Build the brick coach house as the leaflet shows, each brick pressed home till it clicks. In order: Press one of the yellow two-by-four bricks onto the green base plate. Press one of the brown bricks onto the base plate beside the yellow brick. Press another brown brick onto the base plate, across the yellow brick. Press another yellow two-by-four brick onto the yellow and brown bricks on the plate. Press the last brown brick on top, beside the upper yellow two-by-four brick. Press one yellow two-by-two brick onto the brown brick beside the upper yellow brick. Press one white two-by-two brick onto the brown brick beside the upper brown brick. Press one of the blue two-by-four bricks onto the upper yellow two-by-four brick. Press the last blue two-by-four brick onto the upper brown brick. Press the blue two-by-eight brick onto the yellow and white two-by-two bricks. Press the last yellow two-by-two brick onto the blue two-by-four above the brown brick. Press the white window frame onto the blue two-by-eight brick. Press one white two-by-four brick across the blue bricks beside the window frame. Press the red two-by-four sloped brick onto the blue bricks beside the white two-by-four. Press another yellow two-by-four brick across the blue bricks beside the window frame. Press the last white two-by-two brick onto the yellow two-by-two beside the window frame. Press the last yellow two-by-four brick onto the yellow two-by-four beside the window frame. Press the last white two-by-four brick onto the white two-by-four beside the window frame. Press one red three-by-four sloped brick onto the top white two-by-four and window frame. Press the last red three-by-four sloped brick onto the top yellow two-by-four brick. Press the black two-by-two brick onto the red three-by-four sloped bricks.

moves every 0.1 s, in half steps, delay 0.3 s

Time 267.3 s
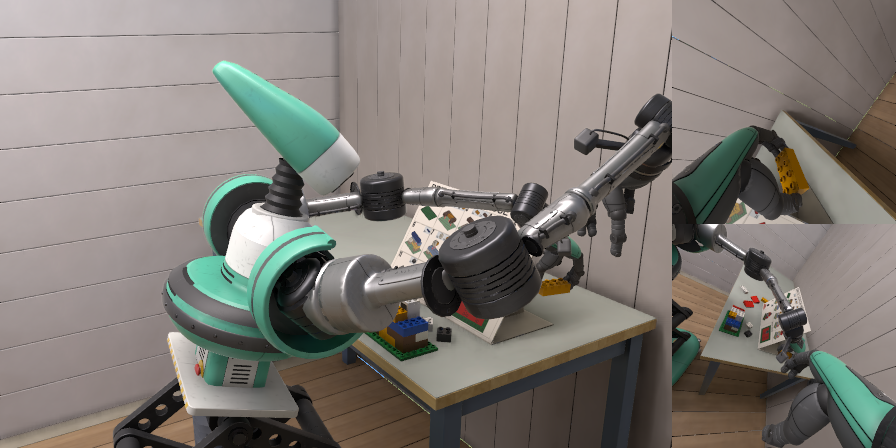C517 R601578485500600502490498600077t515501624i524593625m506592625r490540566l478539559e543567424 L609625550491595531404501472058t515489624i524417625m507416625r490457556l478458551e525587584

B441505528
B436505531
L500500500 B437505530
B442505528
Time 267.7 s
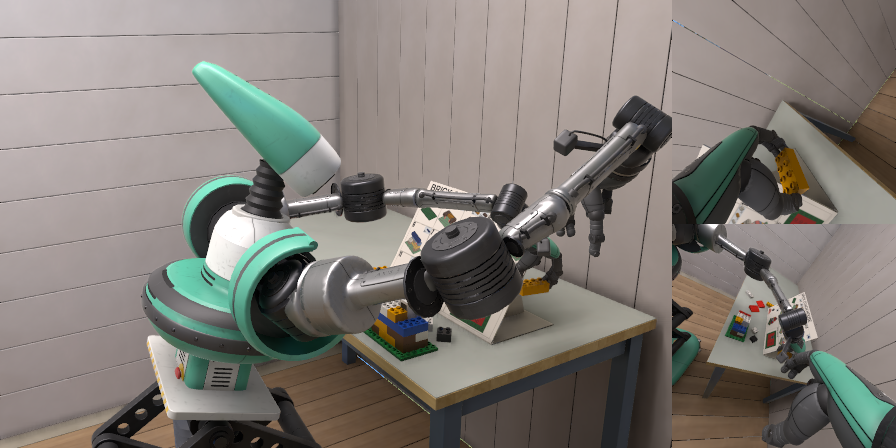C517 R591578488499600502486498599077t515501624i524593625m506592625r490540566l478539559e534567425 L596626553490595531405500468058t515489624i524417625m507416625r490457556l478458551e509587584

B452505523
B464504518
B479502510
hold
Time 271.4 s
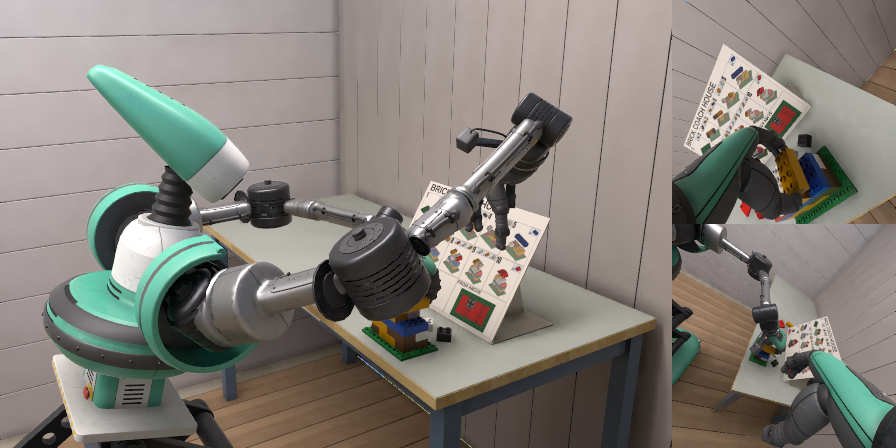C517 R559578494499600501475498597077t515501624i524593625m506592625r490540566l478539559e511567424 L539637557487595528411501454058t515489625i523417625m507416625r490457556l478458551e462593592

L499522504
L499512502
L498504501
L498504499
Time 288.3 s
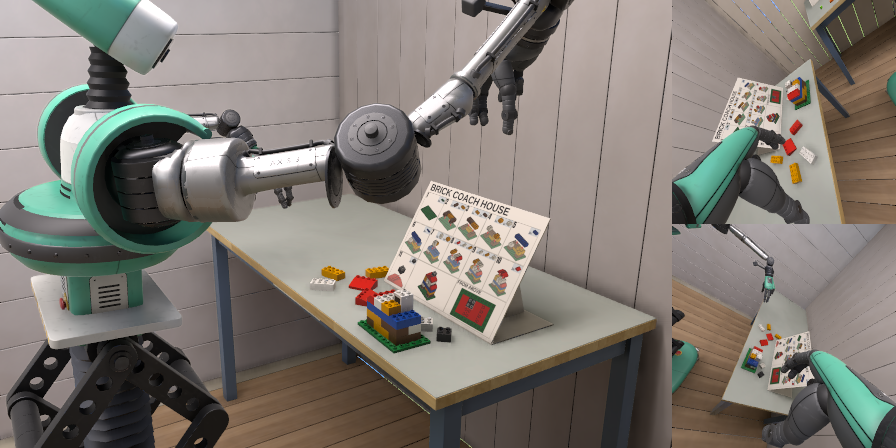C517 R559533494499600501475498597077t515501624i524593625m506592625r490540566l478539559e511536440 L457606649512598516418501557096t515509624i524396625m506397625r490460566l478461559e360551617

B513506489
B520508482
B526511476
R505502505 B532514471
B537516468
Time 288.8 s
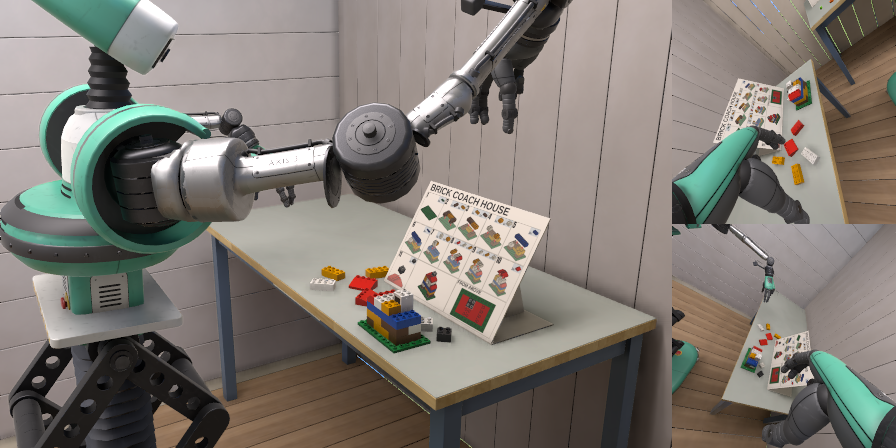C517 R559533493499600502476498597077t515501624i524593625m506592625r490540566l478539559e512536440 L459605650512598516418501558096t515509624i524396625m506397625r490460566l478461559e363551620

B540517465
B542518462
B544518461
B544518461
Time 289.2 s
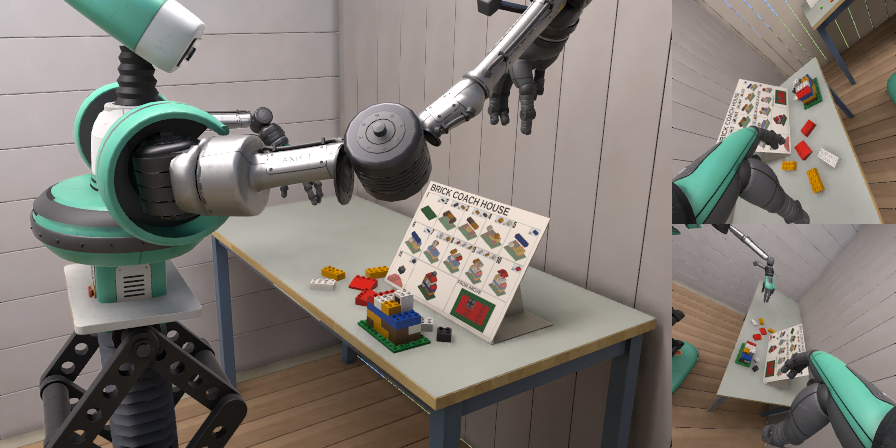C517 R567533492499600502484498599077t515501624i524593625m506592625r490540566l478539559e515536443 L479605656513598515423501564096t515509624i524396625m506397625r490460566l478461559e381551633

B542517463
B539517465
B536515468
B531513472
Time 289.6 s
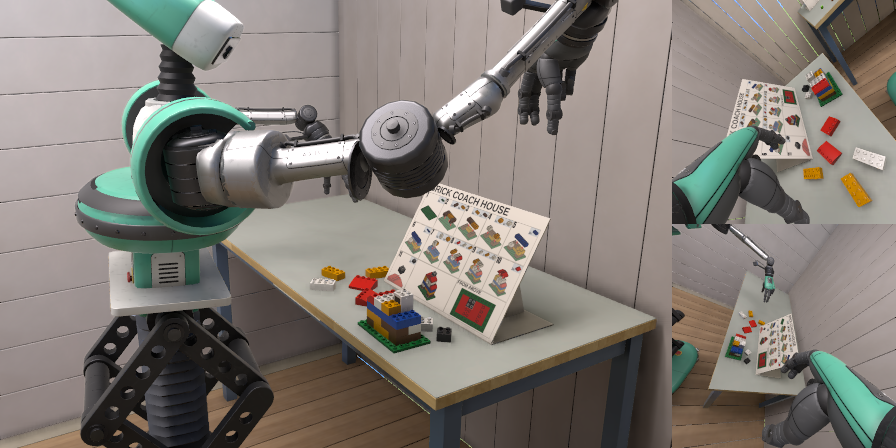C517 R577533490499600501494498600077t515501624i524593625m506592625r490540566l478539559e521536446 L507606662515598513430501571096t515509624i524396625m506397625r490460566l478461559e407551649

B525511477
B518508483
B512505489
hold
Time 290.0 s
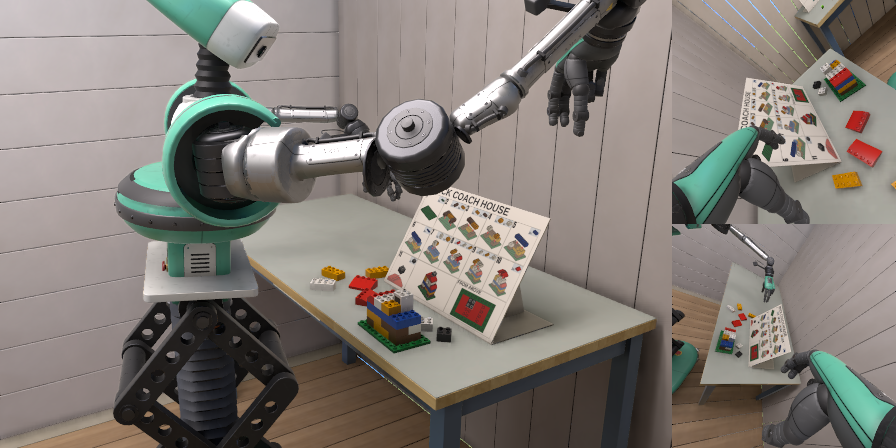C517 R586533487499600501503499600077t515501624i524593625m506592625r490540566l478539559e526536448 L532606665516598512437501578096t515509624i524396625m506397625r490460566l478461559e431551661

hold
hold
hold
hold
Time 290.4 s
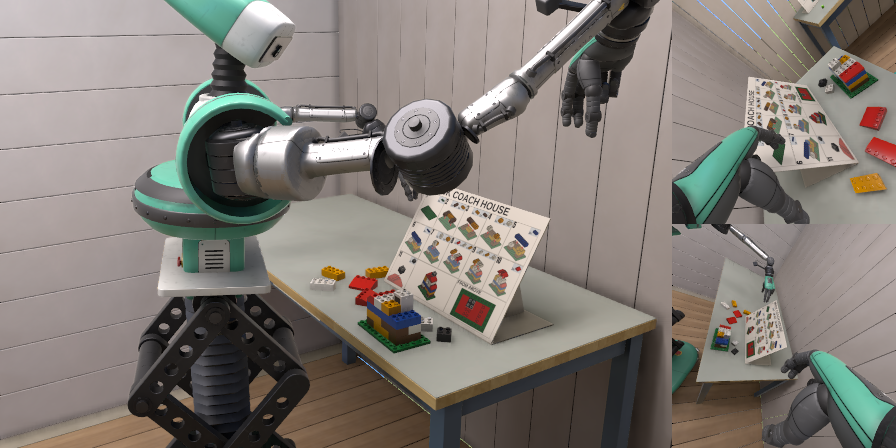C517 R590533486499600501507499600077t515501624i524593625m506592625r490540566l478539559e527536449 L542606665516598511440501580096t515509624i524396625m506397625r490460566l478461559e440551665

hold
hold
hold
hold
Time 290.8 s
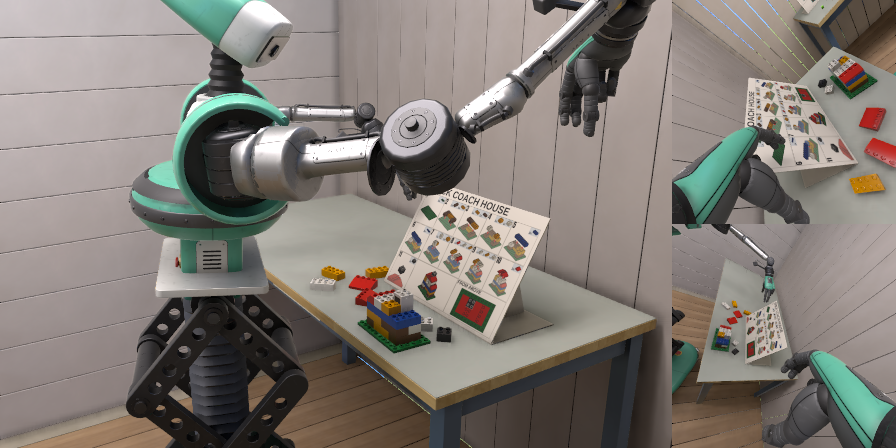C517 R589533485500600502507498600077t515501624i524593625m506592625r490540566l478539559e527536449 L541605665516598511440501580096t515509624i524396625m506397625r490460566l478461559e440551665

L484514499499498502500
L469532500497496503500
L449554498496494505500
L436566499494494507500
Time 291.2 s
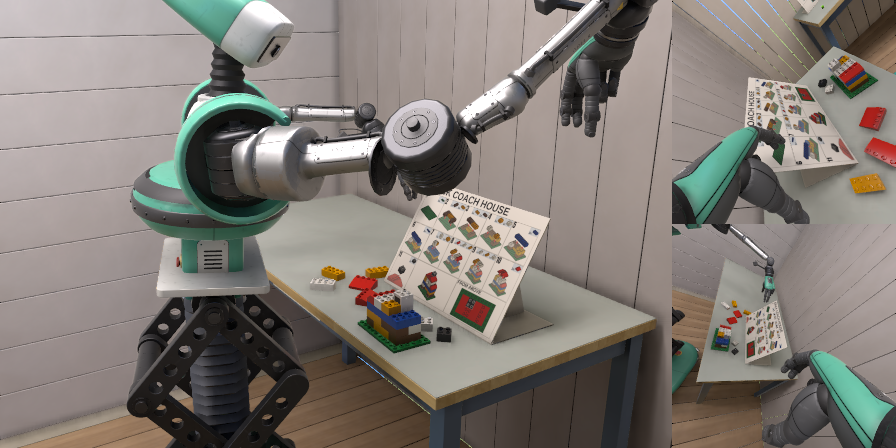C517 R589533485500600502507498600077t515501624i524593625m506592625r490540566l478539559e527536449 L541605665516598511440501580096t515509624i524396625m506397625r490460566l478461559e440551665

L420582498493492509500
L411590498493490509500
L407596499493490510500
L407596499491490510500
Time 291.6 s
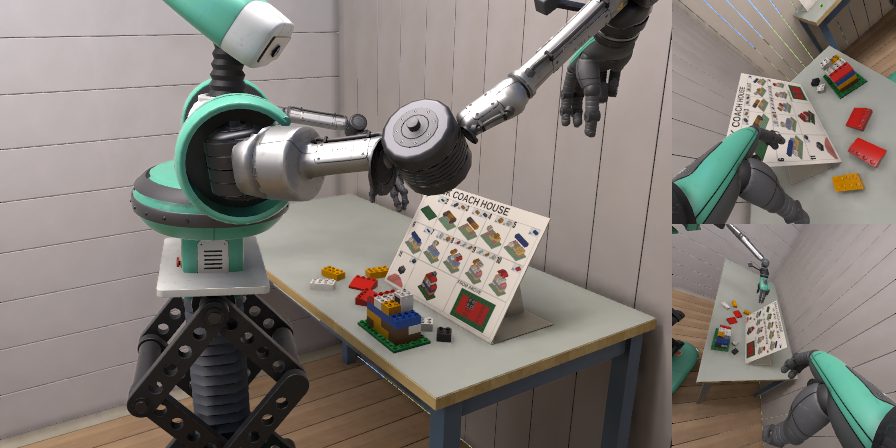C517 R589533485500600502507498600077t515501624i524593625m506592625r490540566l478539559e527536449 L532615664513599509437501577096t515509624i524396625m506397625r490460566l478461559e434547665

L411592498492490508500
L418584497493490509500
L432572497494492507500
L449558498495494505500
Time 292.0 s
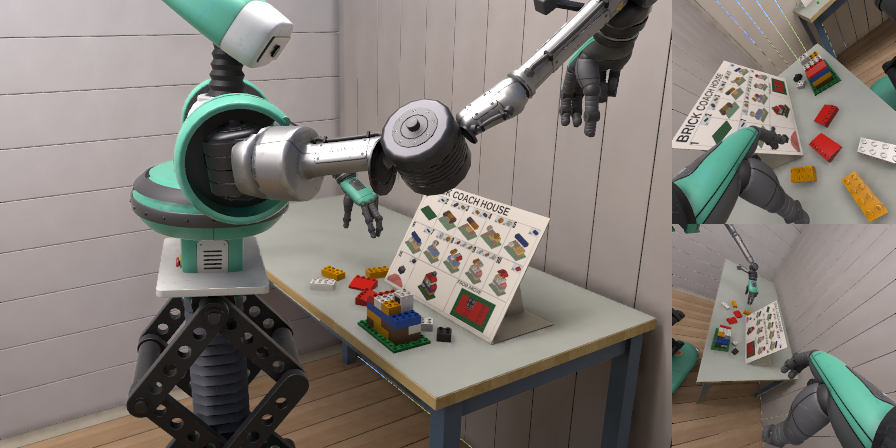C517 R589533485500600502507498600077t515501624i524593625m506592625r490540566l478539559e527536449 L514634664506600505432500573096t515509624i524396625m506397625r490460566l478461559e428541664

L467542499
L482526499499498502500
L492512500
L498504499499500502500
